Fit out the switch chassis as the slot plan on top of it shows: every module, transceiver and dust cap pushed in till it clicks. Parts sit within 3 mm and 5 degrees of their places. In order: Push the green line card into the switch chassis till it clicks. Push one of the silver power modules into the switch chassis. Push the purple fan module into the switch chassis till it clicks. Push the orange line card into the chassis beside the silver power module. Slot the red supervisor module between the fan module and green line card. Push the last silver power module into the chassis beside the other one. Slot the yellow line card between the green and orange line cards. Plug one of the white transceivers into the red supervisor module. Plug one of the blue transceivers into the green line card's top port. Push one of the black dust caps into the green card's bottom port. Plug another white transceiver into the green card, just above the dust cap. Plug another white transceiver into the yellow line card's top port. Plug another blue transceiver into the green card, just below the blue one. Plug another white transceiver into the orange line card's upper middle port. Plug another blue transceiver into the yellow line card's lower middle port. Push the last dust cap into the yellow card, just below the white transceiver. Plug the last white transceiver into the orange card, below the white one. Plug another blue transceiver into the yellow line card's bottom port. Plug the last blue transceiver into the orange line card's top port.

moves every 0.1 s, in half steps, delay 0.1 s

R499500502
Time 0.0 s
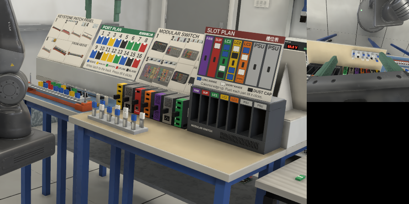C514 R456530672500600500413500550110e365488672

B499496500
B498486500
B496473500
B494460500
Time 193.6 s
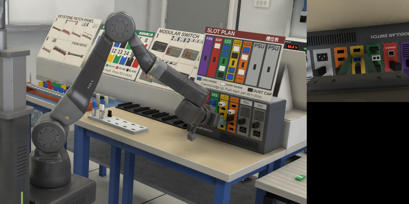C514 R573622691563533570426500567030e473532642

R448498459496500502500
R440498471491500506500
R432498500487500513500
R429500526480500518500
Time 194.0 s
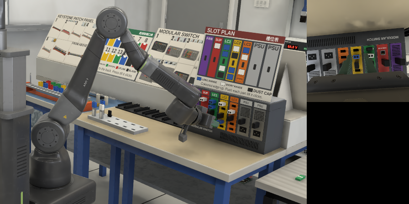C514 R564622683563536569426500567030e466528639

R422500546475498522500
R416500552473500525500
R413498552470500526500
R416496552471500524500
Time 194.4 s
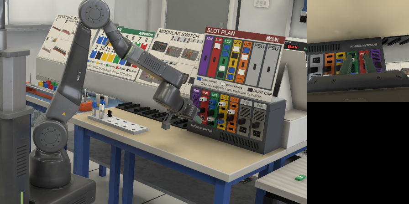C514 R547623691555556562426499567030e449522645

R416496552473500525500
R413496552472500527500
R411496553470502526500
R412496551470502526500
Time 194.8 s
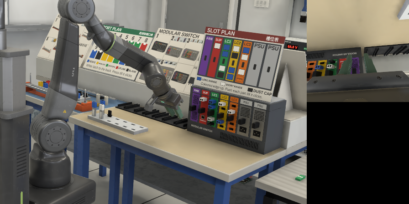C514 R529622702542577548425499566030e435519648

R412494551470502526500
R413496549470500526500
R410496550472500527500
R410496550472500527500
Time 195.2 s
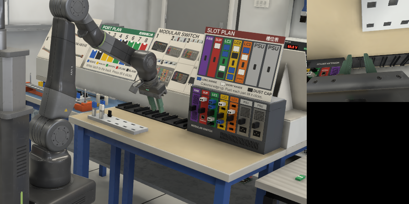C514 R510621713527592529426501567030e430519650

R410494550472500527500
R410492550472500527500
R409492552472500530500
R409492552472500530500
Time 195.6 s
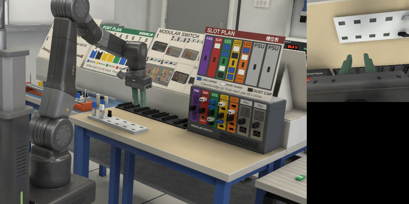C514 R491619724509599509426501567030e430520657

R409492552472500530500
R410492550471500529500
R418492546475500526500
R430496539479500524500
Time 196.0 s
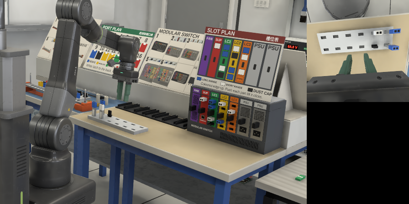C514 R472618735490599487426501567030e432524670

R449504528485500519500
R468514519489500512500
R484512506
R494506501
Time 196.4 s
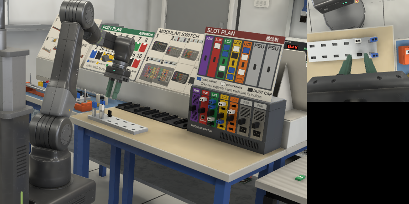C514 R460618742479594475426501567030e432528680

hold
hold
hold
R499498497
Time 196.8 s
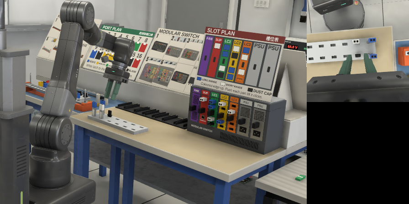C514 R460619742478594475426500567030e433528681

R501498496
hold
hold
hold
R499516497
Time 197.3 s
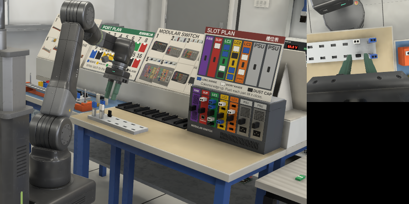C514 R460619742477594475426500567030e433528681

R499534497
R501546498
R501546498
R499542497
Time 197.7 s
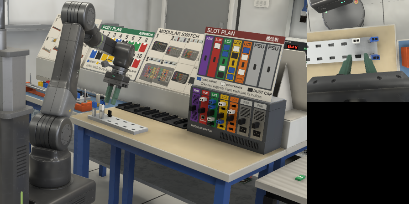C514 R460625742477594475426500567030e433529683

R498534499
R498528499
R499522497
R499512497
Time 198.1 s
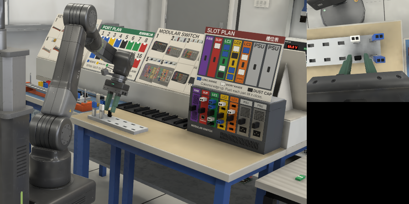C514 R460633742477594475426500567030e434531687

hold
hold
R500498500500500500470
hold
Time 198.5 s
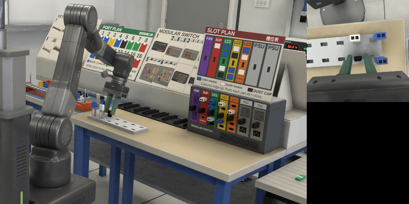C514 R460635741477594475426500567030e435531687

hold
R499498497
hold
hold
R499476497
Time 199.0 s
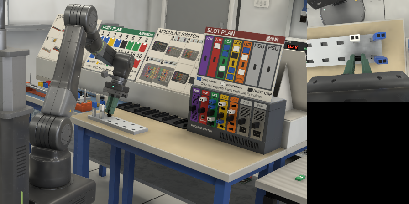C514 R460635742477594475426500567015e435531687

R503452495
R516444487506500495500
R532456478511500491500
R551472465517500485500
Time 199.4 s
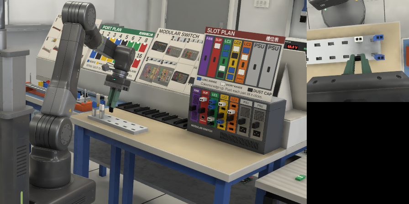C514 R462626740480595477426500567015e434529683

R569486455522500479500
R578492449526500476500
R582492447527500475500
R583492445528500473500
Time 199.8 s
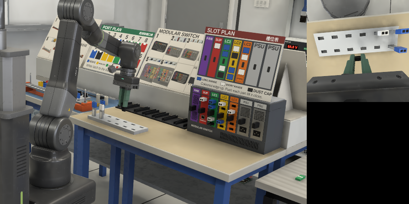C514 R477624731494600494426499567015e433523669

R583492445528500473500
R583490445528500473500
R583490445528500473500
R583490445528500473500
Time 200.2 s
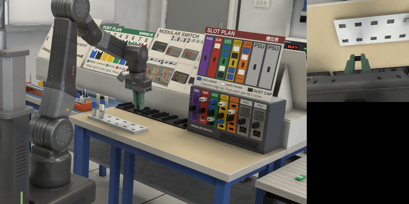C514 R495622719512598515426499567015e430520655

R583488445527500475500
R583488445527500475500
R582488447528502473500
R583486445528502473500
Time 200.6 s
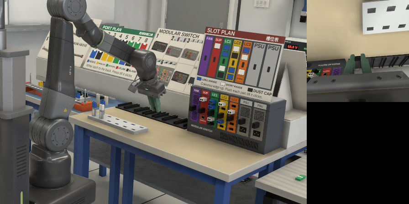C514 R513620708529589534426499567015e429519647

R583486445528500473500
R583488445527500475500
R582486444527502475500
R582484444527502475500
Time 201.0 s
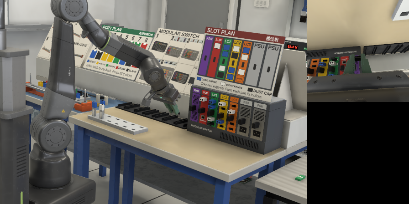C514 R531617696545573551426499567015e431519644

R581484446527500475500
R581484446527500475500
R578482447528500473500
R572484452524500475500
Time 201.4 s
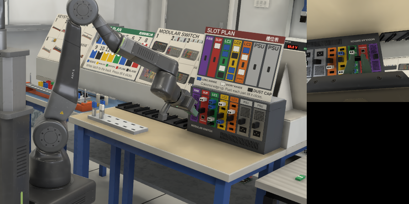C514 R548614684557553563426499567015e442520642

R565486465522500479500
R561488493516500484500
R556492517510500490500
R543496529
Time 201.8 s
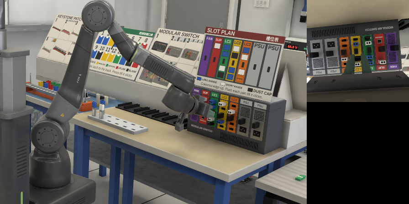C514 R563611679563535569426500567015e456524638

R528498526
R512498518
hold
hold
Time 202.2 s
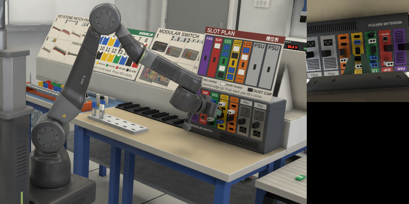C514 R568611684563534569426500567015e462526640

hold
hold
hold
R496498502
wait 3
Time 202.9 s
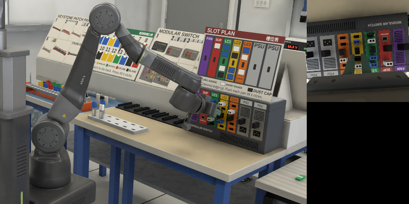C514 R568611684563534569426500567015e461526640

R499498502
R502496504
R504494508
R504494508501500498500
R504496508
R505498506
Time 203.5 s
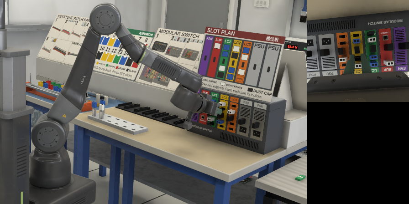C514 R569610685563534570426500567015e462527640

R506498509
R506496509
R506496509
R504498508
